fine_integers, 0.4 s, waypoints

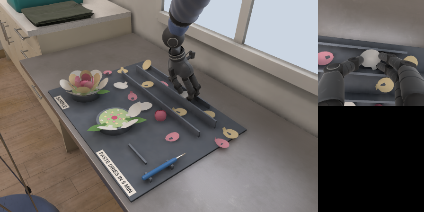R 693 -532 42, 26 -14 -96, -31 -95 5, 37, tips 0 -31 176, 15 29 178, -15 28 178. Base. Camera -132 -900 634, 69 41 -60, 53 -85 3
69327,-53168,4167,29807,-4615,4215,3732,0,-3120,17644,1517,2911,17806,-1517,2813,17750,0,0,0

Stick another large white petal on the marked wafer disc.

69332,-53195,4697,29811,-4614,4202,2215,0,-2791,17569,1517,2578,17746,-1517,2712,17709,-1,-1,1
